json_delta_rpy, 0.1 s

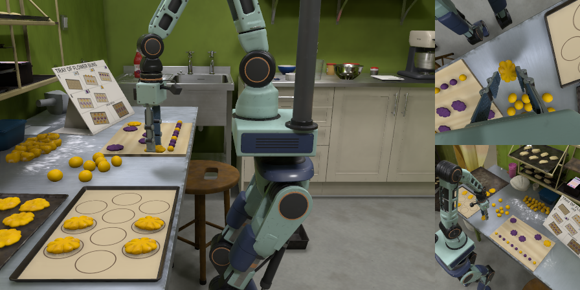R 342 60 90, 1 -1 -100, 18 98 -1, 43. Base. Camera 168 1157 419, -1 -96 -29, -100 1 1

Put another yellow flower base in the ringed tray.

{"arm": {"position": {"x": -3.1, "y": 24.9, "z": 0.1}, "rotation": {"roll": -0.1, "pitch": 0.1, "yaw": -0.5}}}
